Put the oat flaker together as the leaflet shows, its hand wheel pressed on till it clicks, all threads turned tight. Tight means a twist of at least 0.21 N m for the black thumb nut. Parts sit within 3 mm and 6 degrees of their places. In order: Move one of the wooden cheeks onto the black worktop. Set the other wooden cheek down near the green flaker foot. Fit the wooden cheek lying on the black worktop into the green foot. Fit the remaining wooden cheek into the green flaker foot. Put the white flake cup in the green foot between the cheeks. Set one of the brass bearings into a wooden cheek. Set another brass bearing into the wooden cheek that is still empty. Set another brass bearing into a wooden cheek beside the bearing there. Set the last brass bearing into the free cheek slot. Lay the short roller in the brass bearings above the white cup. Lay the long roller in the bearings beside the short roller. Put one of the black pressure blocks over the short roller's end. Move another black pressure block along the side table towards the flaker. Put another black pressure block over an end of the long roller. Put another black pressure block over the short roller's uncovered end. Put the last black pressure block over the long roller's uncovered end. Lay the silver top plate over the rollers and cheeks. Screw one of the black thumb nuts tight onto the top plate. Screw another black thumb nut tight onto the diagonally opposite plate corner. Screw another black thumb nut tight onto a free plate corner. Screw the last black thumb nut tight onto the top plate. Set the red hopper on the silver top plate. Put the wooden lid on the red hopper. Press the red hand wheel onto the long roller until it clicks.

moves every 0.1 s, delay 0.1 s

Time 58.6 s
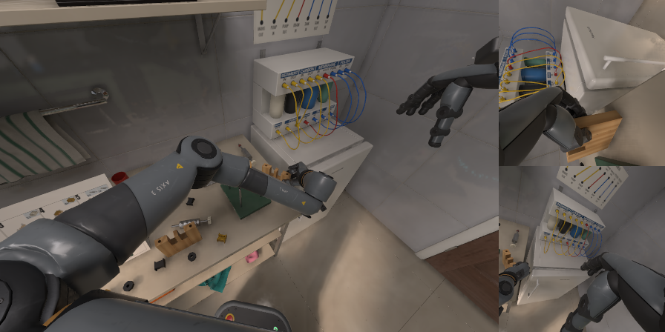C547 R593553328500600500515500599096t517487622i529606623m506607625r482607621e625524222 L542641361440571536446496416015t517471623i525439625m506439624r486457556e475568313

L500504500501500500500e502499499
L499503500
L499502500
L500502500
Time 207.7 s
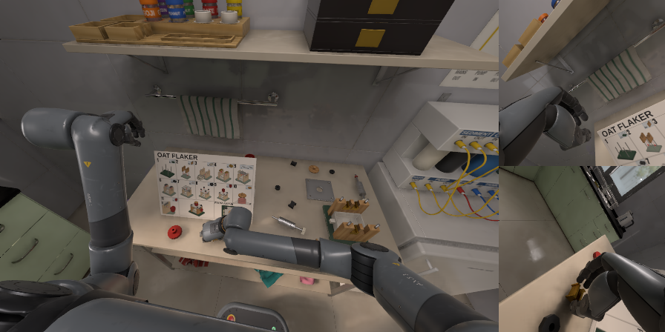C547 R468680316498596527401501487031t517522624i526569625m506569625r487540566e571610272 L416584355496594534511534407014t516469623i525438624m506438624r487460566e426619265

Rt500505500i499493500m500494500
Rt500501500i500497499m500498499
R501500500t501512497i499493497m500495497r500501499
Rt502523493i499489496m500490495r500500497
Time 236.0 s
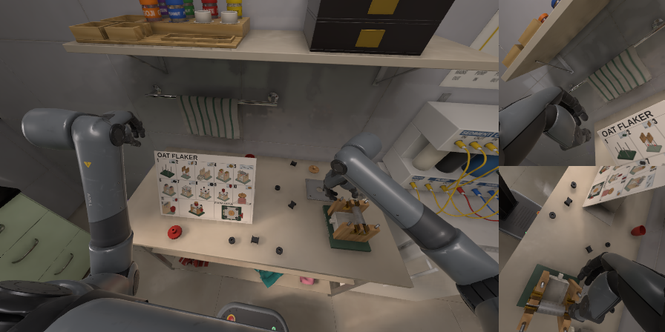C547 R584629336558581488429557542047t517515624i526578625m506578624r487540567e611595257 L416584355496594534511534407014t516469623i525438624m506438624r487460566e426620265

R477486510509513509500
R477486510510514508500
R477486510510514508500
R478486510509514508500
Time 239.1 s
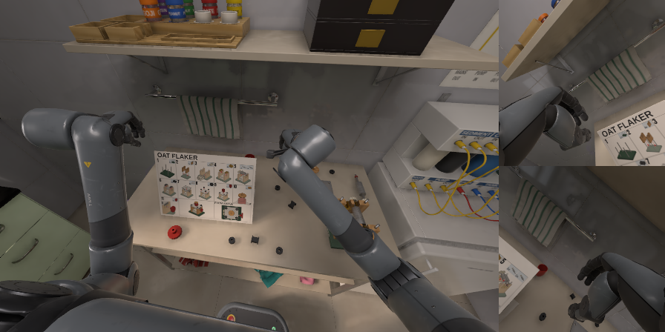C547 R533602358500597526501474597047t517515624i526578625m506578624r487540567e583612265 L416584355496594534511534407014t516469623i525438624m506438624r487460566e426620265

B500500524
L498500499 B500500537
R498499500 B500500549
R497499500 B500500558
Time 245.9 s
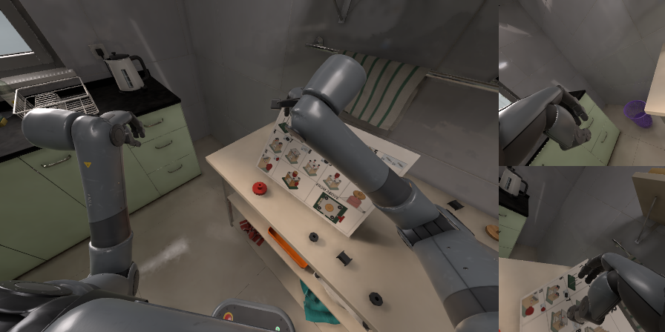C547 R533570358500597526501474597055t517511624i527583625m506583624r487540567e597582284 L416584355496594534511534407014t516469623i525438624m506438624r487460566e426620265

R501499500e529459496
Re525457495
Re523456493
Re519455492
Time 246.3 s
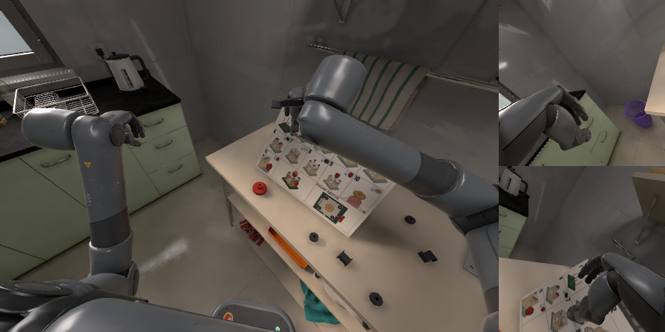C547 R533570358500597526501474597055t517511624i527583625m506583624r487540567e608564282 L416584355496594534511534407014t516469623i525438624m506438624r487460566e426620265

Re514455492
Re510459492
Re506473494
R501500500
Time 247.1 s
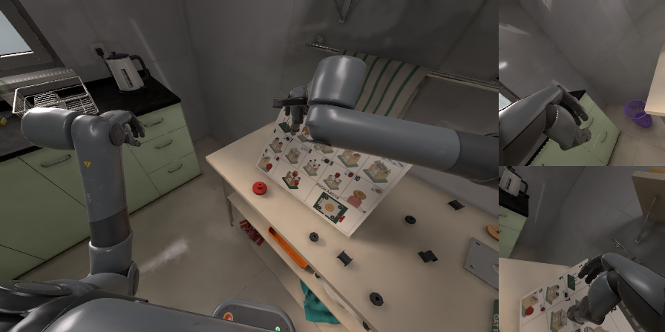C547 R533570358500597526501474597055t517511624i527583625m506583624r487540567e613547278 L416584355496594534511534407014t516469623i525438624m506438624r487460566e426619265

R512499495500504500500
R524498490500507500500
R537496485500511500500
R546495481500513500500
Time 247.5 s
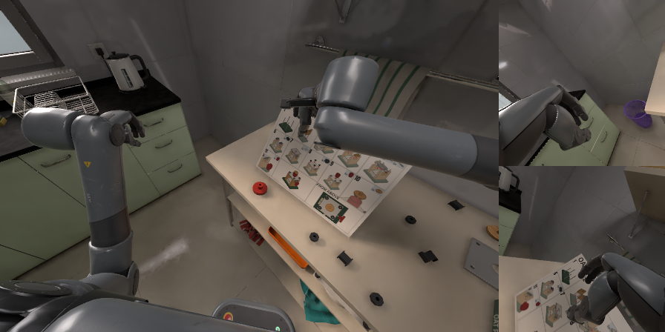C547 R543569354502597525511474596055t517511624i527583625m506583624r487540567e618546272 L416584355496594534511534407014t516469623i525438624m506438624r487460566e426619265

R549495480500514500500e521489464
R549496480499514500500e519488462
R549496480499514500500e516486460
R549496481500515499500
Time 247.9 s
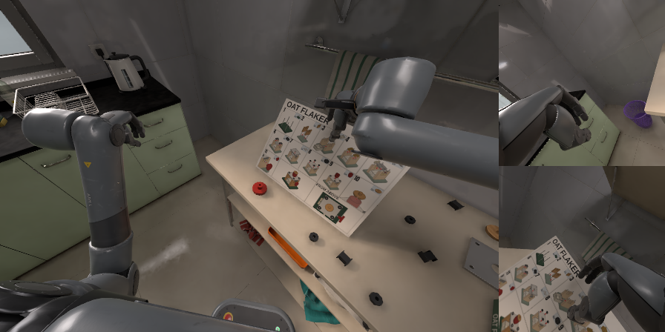C547 R565567345507597524530475592055t517511624i527583625m506583624r487540567e626542256 L416584355496594534511534407014t516469623i525438624m506438624r487460566e426620265

R550495481500515499500
R550495480499514500500
R549495480499514500500
R548496481500514499500
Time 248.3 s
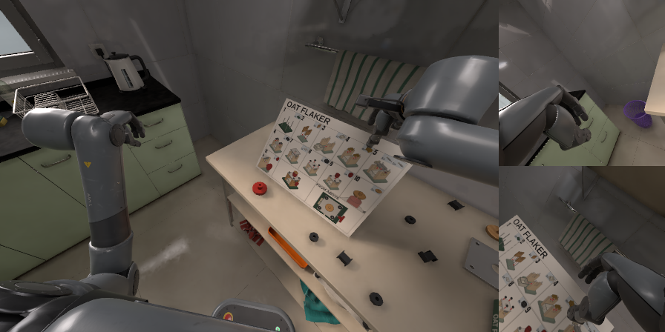C547 R586566337512597522549475584055t517511624i527583625m506583624r487540567e629535238 L416584355496594534511534407014t516469623i525438624m506438624r487460566e426620265

R549496481500515499500
R549496481499515500500
R550495480499514500500
R549495480500514500500
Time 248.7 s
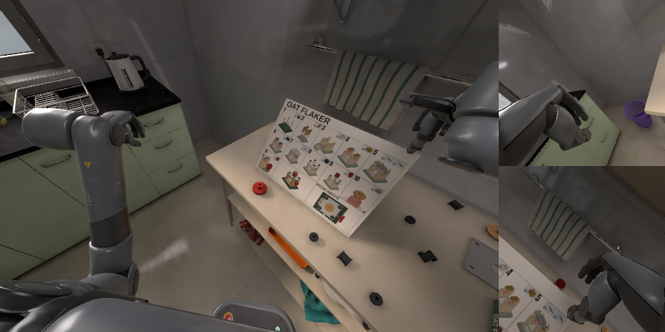C547 R608564329517597518566475571055t517511624i527583625m506583624r487540567e627526221 L416584355496594534511534407014t516469623i525438624m506438624r487460566e426620265

R548495479500515499500
R548495478500515499500e490490476
R547495476499515500500
R546495474499515500500
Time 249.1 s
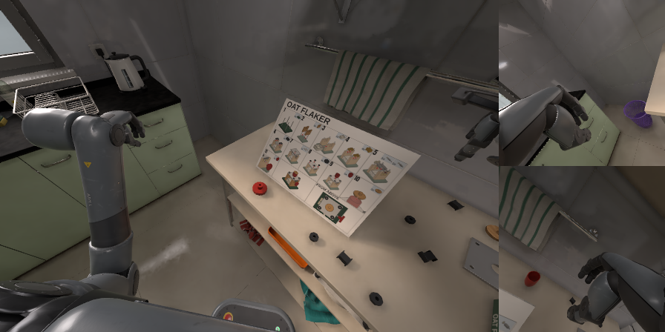C547 R629562319520597514580475555055t517511624i527583625m506583624r487540567e622521209 L416584355496594534511534407014t516469623i525438624m506438624r487460566e426620264

R545496472500516499500
R543495470500516499500
R541495468499516500500
R540495467499516500500
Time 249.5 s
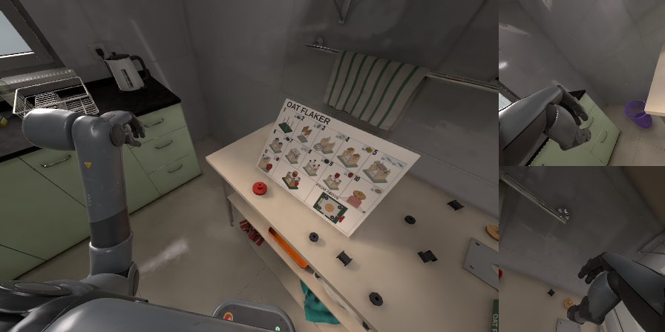C547 R648560307523597509590475535055t517511624i527583625m506583624r487540567e617517201 L416584355496594534511534407014t516469623i525438624m506438624r487460566e426620265

R539495466500517499500
R538495464500517499500
R537494462500517499500
R536494461499517500500
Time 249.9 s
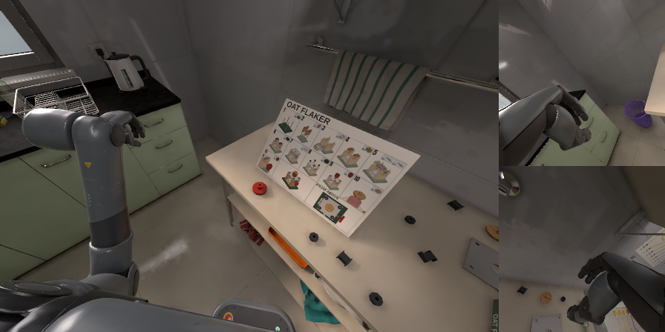C547 R665558291525597503596475511055t517511624i527583625m506583624r487540567e612515196 L416584355496594534511534407014t516469623i525438624m506438624r487460566e426620264

R536495461499517500500
R536495462500517500500e496499495
R536495462500517499500e498500497
R536496461499517499500
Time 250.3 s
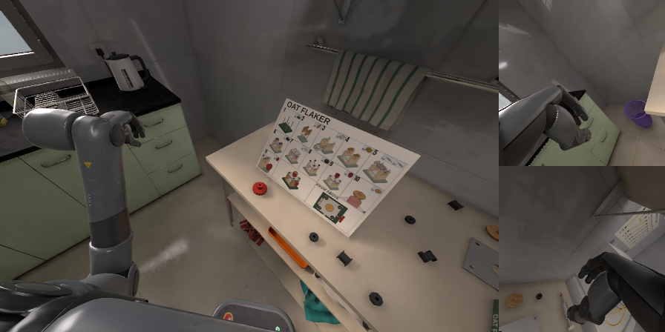C547 R680555274525597496596475487055t517511624i527583625m506583624r487540567e610514194 L416584355496594534511534407014t516469623i525438624m506438624r487460566e426620264

R536499461499517499500
R536504462500517500500
R535511464500518500500
R533520466499518499500
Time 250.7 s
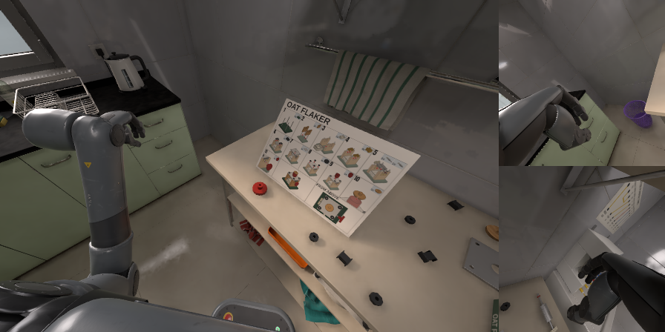C547 R696557258522597490589475462055t517511624i527583625m506583624r487540567e611513196 L416585355496594534511534407014t516469623i525438624m506438624r487460566e426620265

R528531470499516499500
R523539476500514499500
R516546484500512499500
R510550490499510500500
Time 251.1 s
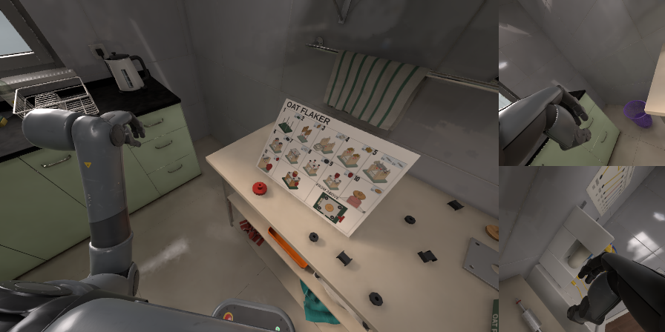C547 R706573247520597485579475444055t517511624i527583625m506583624r487540567e616516202 L416584355496594534511534407014t516469623i525438624m506438624r487460566e426620265

R505552495499508500500
R502552498500506499500
R500553499500505499500
R500553499500505500500
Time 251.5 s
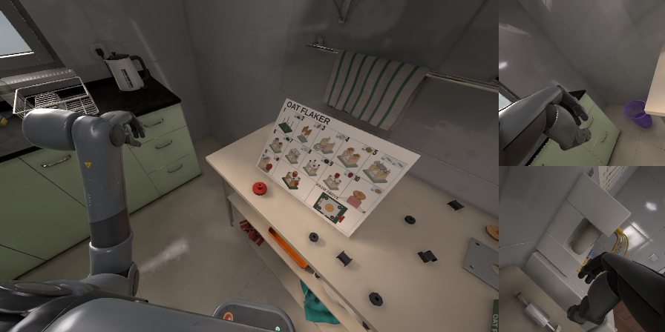C547 R708599246519597482572474436055t517511624i527583625m506583624r487540567e622521209 L416584355496594534511534407014t516469623i525438624m506438624r487460566e426620265

R500553500500506500500
R500550501500505500500
R500540501500504500500
R500526500
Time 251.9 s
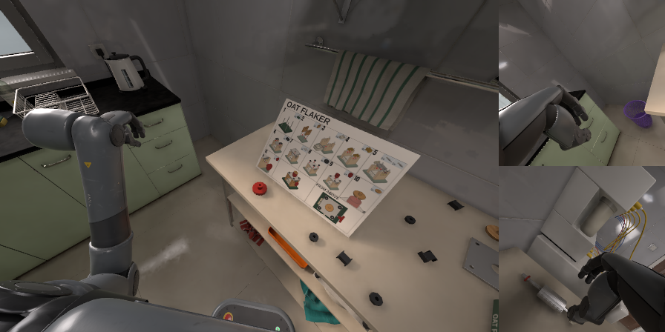C547 R708617246517597480568474431055t517511624i527583625m506583624r487540567e627530216 L416584355496594534511534407014t516469623i525438624m506438624r487460566e426620264

R499513500500501500500
hold
hold
R500499500
hold
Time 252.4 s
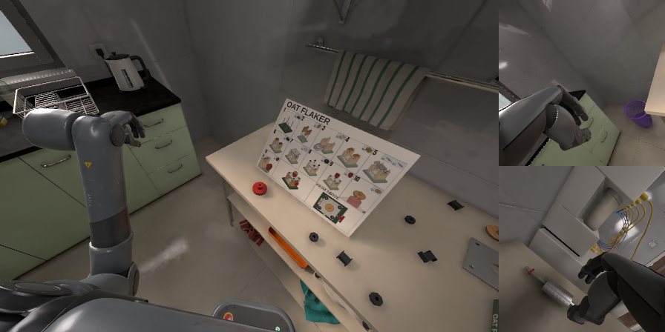C547 R708620246517597480567474430055t517511624i527583625m506583624r487540567e628532218 L416585355496594534511534407014t516469623i525438624m506438624r487460566e426620264

hold
R512508502t500505500i500496500m500496500
R523516504t500506500i500495500m500495500
R522522504i500495500m500495500
R516524502500501499500t500504500i500495500m500495500
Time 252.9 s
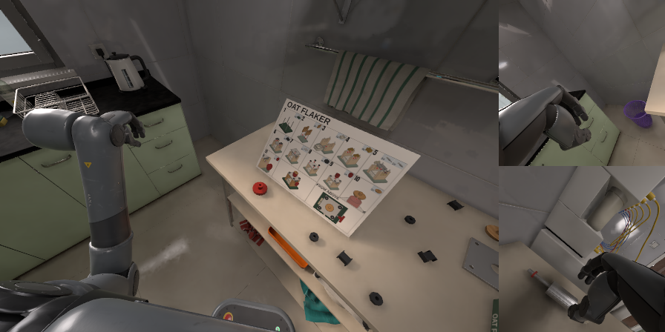C547 R714625247517597480567474430047t517516624i526579625m506579624r487540567e631538223 L416585355496594534511534407014t516469623i525438624m506438624r487460566e426620265

R508524500t500504500i500495500m500495500
R502522500t500504500i500495500m500495500
R499514500t500504500i500495500m500495500
Rt500505500i500495500m500495500
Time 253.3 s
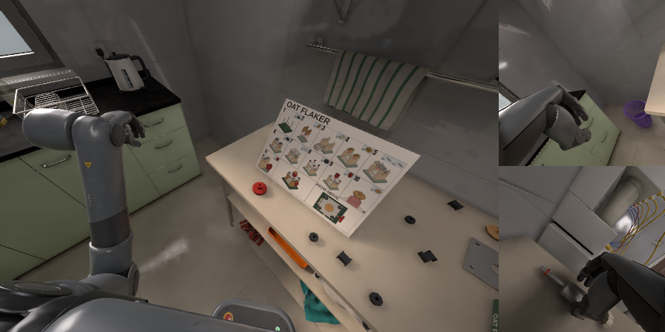C547 R717635247517596480566474430037t517520624i526573625m506573624r487540567e632545227 L416584355496594534511534407014t516469623i525438624m506438624r487460566e426620264

Rt500505500i500495500m500495500
Rt500505500i500495500m500495500
Rt500505500i500495500m500495500
Rt500502499i500499500m500499500
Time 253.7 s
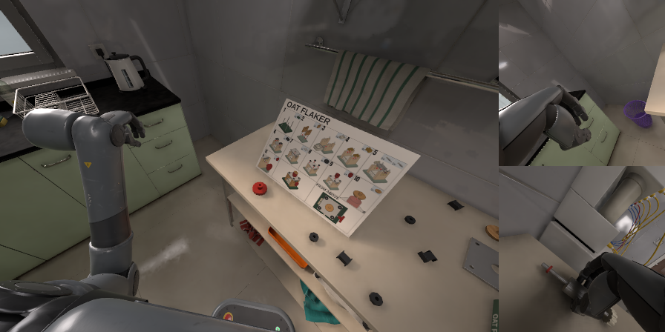C547 R717635247517596480566474430027t517524624i525568625m506567625r487540567e632545227 L416584355496594534511534407014t516469623i525438624m506438624r487460566e426620264

Rt501516496i499493498m500494498r500500499
Rt503530489i499486495m500488494r500500497
Rt505538484i498481493m500483492
Rr500500497
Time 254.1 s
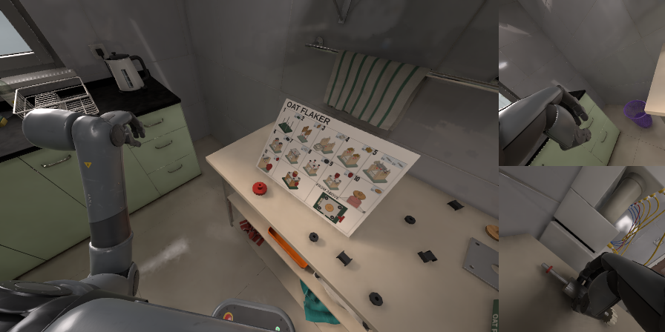C547 R716635247517596480566474430024t517527623i525567624m506567624r487540564e632545227 L416584355496594534511534407014t516469623i525438624m506438624r487460566e426620264

Rt505537484i498480493m500482492r500500497
Rr500500497
Rr500500497
R500498500
R500490500r500501497
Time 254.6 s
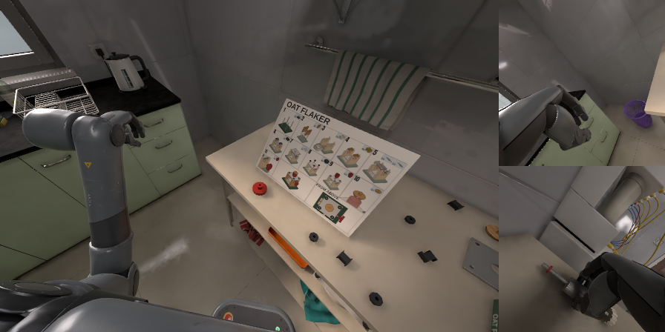C547 R717635247517596480566474430023t516527623i525567624m506567624r487540560e632545227 L416584355496594534511534407014t516469623i525438624m506438624r487460566e426620264

R500480500
R500466500
R499456499r500501499
R499452499
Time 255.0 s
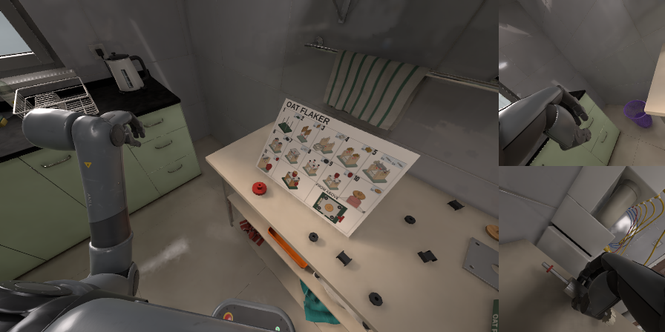C547 R716626247517596480566474430023t516527623i525567624m506567624r487541558e630538223 L416584355496594534511534407014t516469623i525438624m506438624r487460566e425620264

R499454500
R500455501
R500457500
R499464500
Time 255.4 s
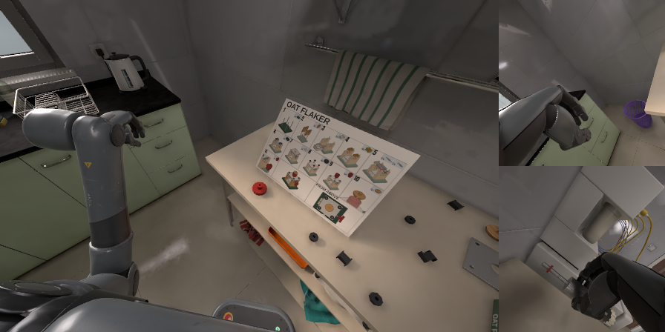C547 R717607247518596480566474430023t516527623i525567624m506567624r487542557e627530218 L416584355496594534511534407014t516469623i525438624m506438624r487460566e426620264

R499474500
R499485500
R500494500
hold
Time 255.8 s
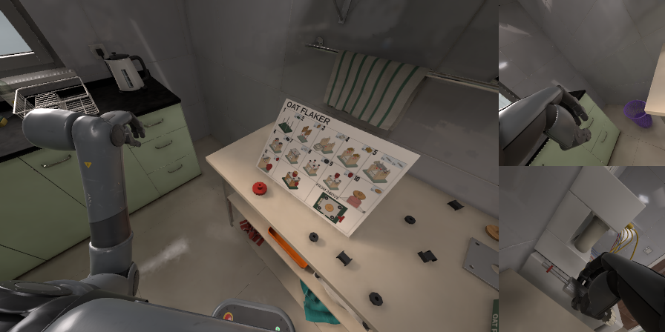C547 R716598247517596480566474430023t516527623i525567624m506567624r487542557e626528216 L416584355496594534511534407014t516469623i525438624m506438624r487460566e426620264

hold
hold
R498497501500499501500
R498496505499497502500
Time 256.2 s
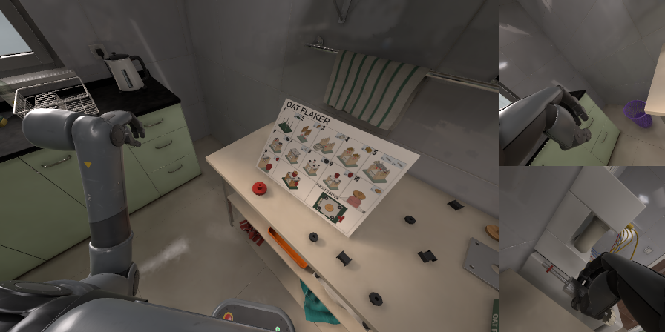C547 R716598247517597480567474430023t516527623i525567624m506567624r487542557e626528216 L416584355496594534511534407014t516469623i525438624m506438624r487460566e426620264

R497493511498494502500
R496491516497491503500
R494488521495488505500
R492485526494486506500
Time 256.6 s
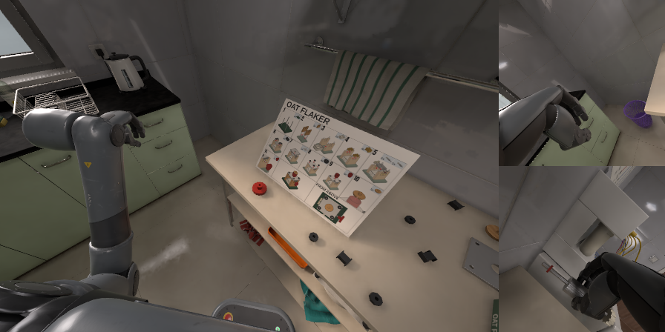C547 R715595254515596478576475440023t516527623i525567624m506567624r487542557e626528216 L416584355496594534511534407014t516469623i525438624m506438624r487460566e426620264

R489483530493483506500
R488481533492481506500
R486479535490479506500e498495505
R483478536489477506500e498494506
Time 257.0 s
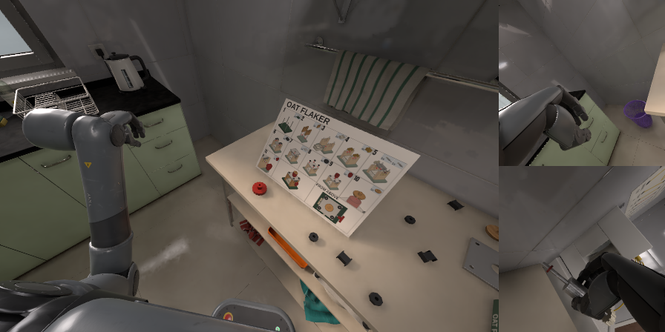C547 R710587267514595471591476466023t516527623i525567624m506567624r487542557e626527218 L416584355496594534511534407014t516469623i525438624m506438624r487460566e426620264

R480476539487475507500e498495505
R480472539488475505500e499496505
R479474536487476504500e499497504
R478474533487476504500e499497504
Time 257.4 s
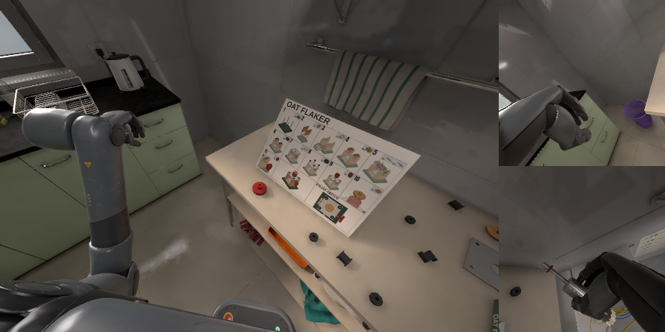C547 R702577282520589458598481506023t516527623i525567624m506567624r487542557e626526220 L416584355496594534511534407014t516469623i525438624m506438624r487460566e426620264

R477474531487477503500e499497504
R478474529487478502500e499498504
R479476526488480501500e499499503
R480478522489482500500t506536484r500501499
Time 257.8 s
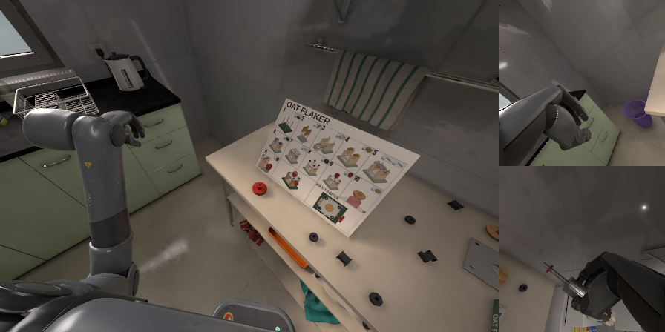C547 R693567294532580450591489540023t516527623i525567624m506567624r487542557e626525222 L416584355496594534511534407014t516469623i525438624m506438624r487460566e426620264

R482480518491484500500e499498502
R485483515492486499500e498496502
R487485512493489499500e499498503
R490489508495493500500e499499500
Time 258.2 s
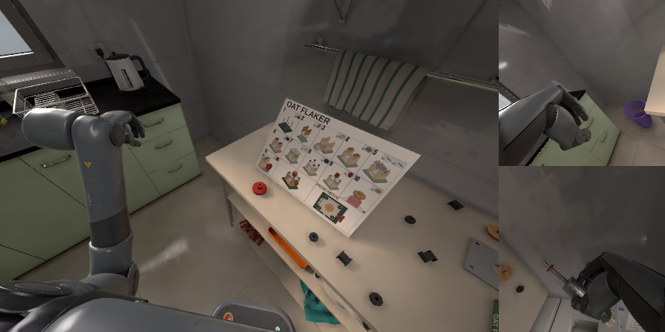C547 R687559301545573448579495561023t518527623i525567625m506566624r486543556e625524223 L416584355496594534511534407014t516469623i525438624m506438624r487460566e426620265

R494492505497495500500
hold
hold
R499498499
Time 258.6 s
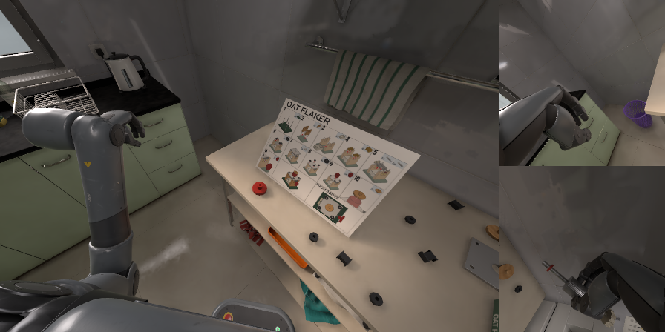C547 R686558302547572448577496563023t518527623i525567625m506566624r486543556e625524223 L416584355496594534511534407014t516469623i525438624m506438624r487460566e426620265

hold
hold
R498499500
R498500500
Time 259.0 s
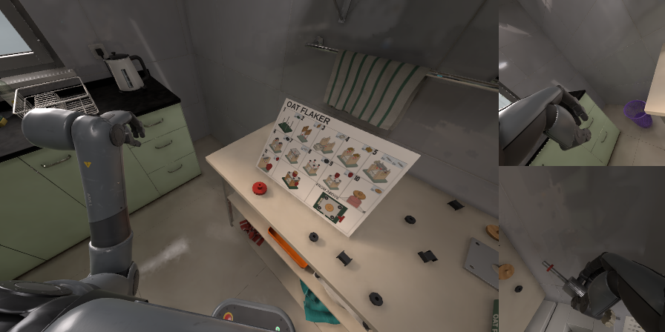C547 R686558302546572448577496563023t518527623i525567625m506566624r486543556e625524223 L416584355496594534511534407014t516469623i525438624m506438624r487460566e426620265

R497502500499499500500e505512498
R496504501499498501500e509519497
R495506500499498501500e509524497
R494505500500498501500e509527497
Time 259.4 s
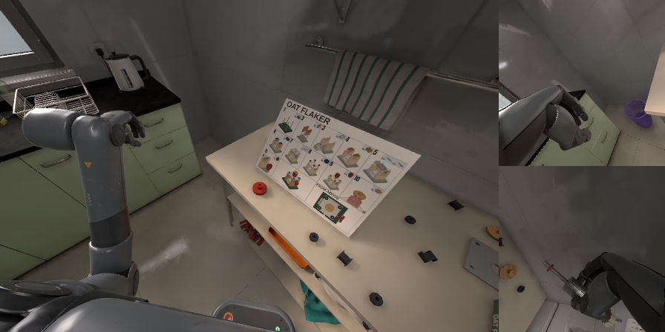C547 R685561302547572448576497565023t518527623i525567625m506566624r486543556e628531222 L416584355496594534511534407014t516469623i525438624m506438624r487460566e426620265

R491508501500497502500e508530497
R490512499499496503500e507534496
R485518499498494504500e506540495
R479525498497490506500e504537490
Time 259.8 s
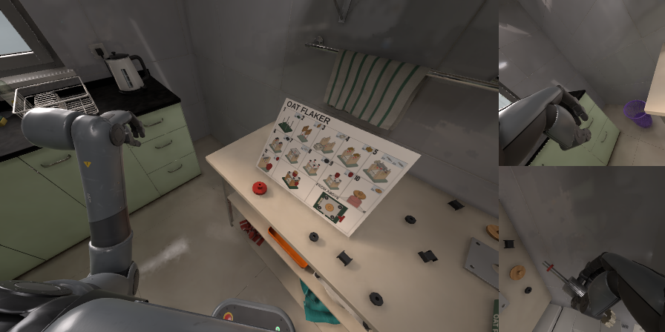C547 R680566303547574451571501570023t518527623i525567625m506566624r486543556e631546221 L416584355496594534511534407014t516469623i525438624m506438624r487460566e426619265

R475529495496488508500e501525483
R473529491496486509500e498515478
R469531486494482512500e496517474
R465530479491478515500e493520468
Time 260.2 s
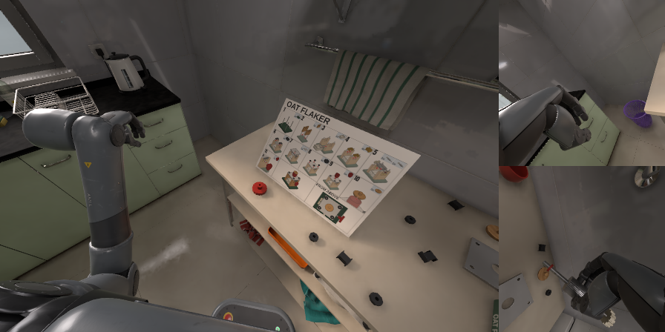C547 R669580299547577457553515584023t518527623i525567625m506566624r486543556e631557211 L416584355496594534511534407014t516469623i525438624m506438624r487460566e426620264

R464530468487473517500t504536485e490521465
R468523459483471517500e487520462
R474514452481471516500e486515465
R480505447480473514500e486507468
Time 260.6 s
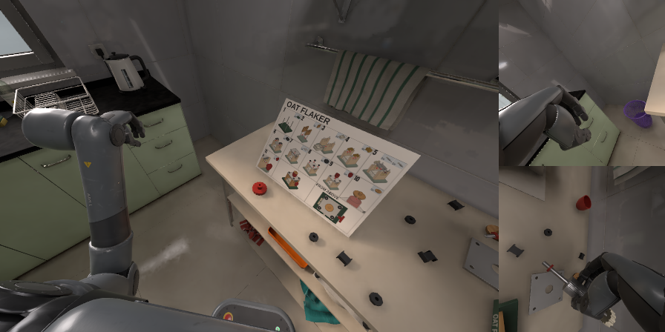C547 R656591283546578458509543590023t517527623i525567625m506567624r486543556e625565196 L416584355496594534511534407014t516469623i525438624m506438624r487460566e426620265

R485498443479476512500e486501469
R489492441480478509500e485495470
R492488442481480507500e484493470
R493486446483483505500e484492474
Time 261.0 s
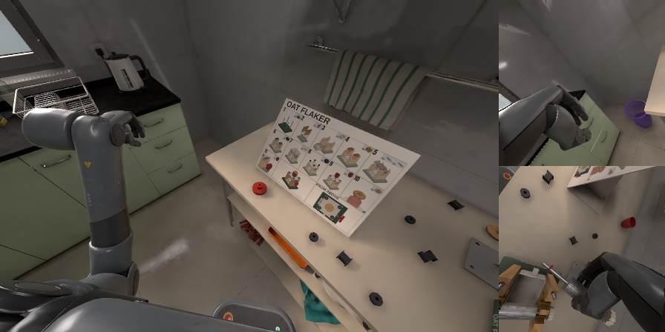C547 R652588257552572453474565571023t517527623i525567625m506567624r486543556e618565182 L416584355496594534511534407014t516469623i525438624m506438624r487460566e426620265

R493485452485487504500e485491477
R494486460488490503500e486492480
R495488469491492502500e488493484
R496491478494495501500e490495488
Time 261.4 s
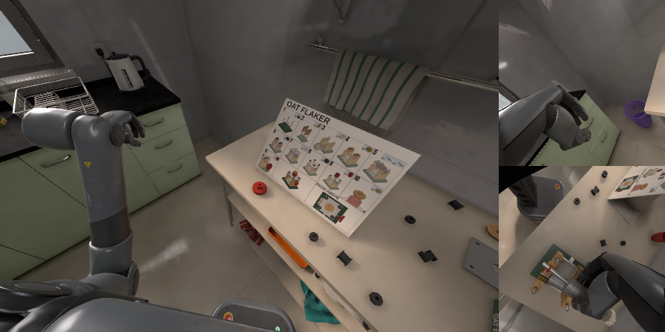C547 R650582240557566451461575554023t517527623i525567625m506567624r486543556e612561173 L416584355496594534511534407014t516469623i525438624m506438624r487460566e426619265

R497494487496497500500e494497493
R499497495
hold
hold
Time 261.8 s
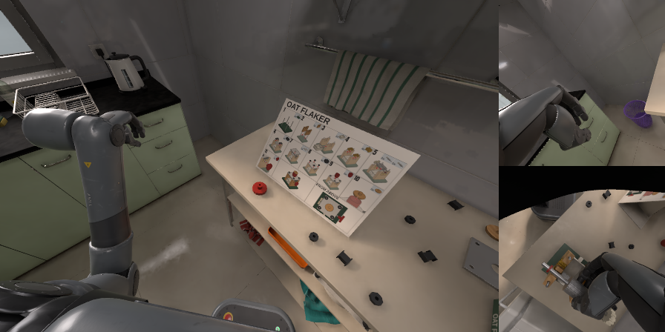C547 R649582236559564450459576550023t517527623i525567625m506567624r486543556e610561171 L416584355496594534511534407014t516469623i525438624m506438624r487460566e426620265

hold
R499503500
R499509500
R499515500
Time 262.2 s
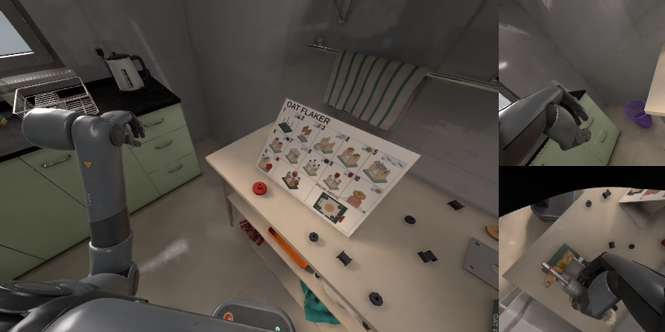C547 R649584236558564450459576550023t517527623i525567625m506567624r486543556e610561171 L416584355496594534511534407014t516469623i525438624m506438624r487460566e426620265

R499520500
R499522499
R499522499e495510498
R498521500e496515500
